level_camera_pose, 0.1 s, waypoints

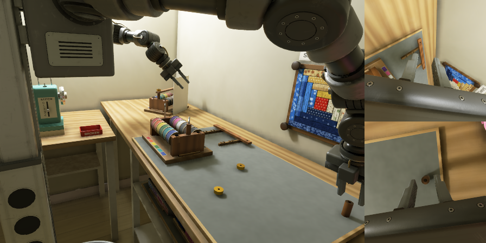R 434 326 477, 29 94 18, 53 0 -85, 36. L 18 170 1143, 71 71 1, 71 -71 3, 30. Base. Camera 1206, 1 31 95, 100 -4 0
R609582369529594518553500415036 L504542536571571501571429503030 B500500500

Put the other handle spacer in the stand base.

R609589369 L504542536572570501570428503030
